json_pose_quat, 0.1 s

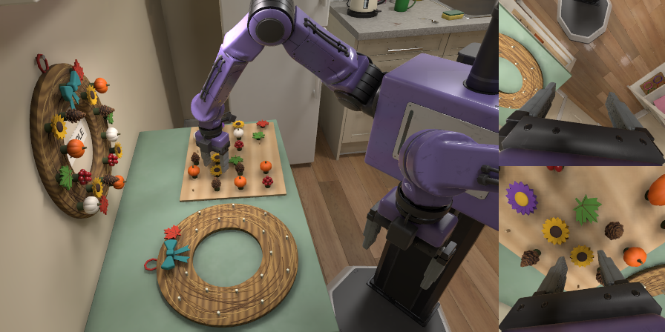R 316 -560 57, 0 0 -100, -31 95 0, 58. L 383 55 253, 0 0 -100, 0 100 0, 94. Base. Camera 769 146 738, -49 -59 -64, -74 67 -5
{"right": {"position": [0.316, -0.560, 0.057], "rotation": [0.001, 0.158, -0.987, 0.000], "gripper": 0.058}, "left": {"position": [0.383, 0.055, 0.253], "rotation": [0.000, -0.001, 1.000, -0.001], "gripper": 0.094}, "base": [0.000, 0.000, 0.000]}

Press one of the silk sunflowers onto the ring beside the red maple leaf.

{"right": {"position": [0.316, -0.560, 0.037], "rotation": [0.000, 0.158, -0.987, 0.000]}, "left": {"position": [0.383, 0.054, 0.253]}}
